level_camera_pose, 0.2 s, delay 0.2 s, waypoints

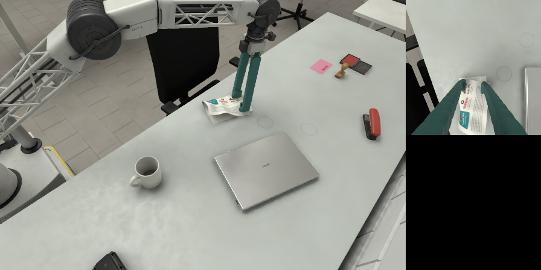R 202 757 788, 0 100 0, 30 0 -95, 66. Camera 1535, 3 79 61, 100 -4 0
R551689447500600500530500405066

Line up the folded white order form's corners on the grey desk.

R551690447500600500530500405066
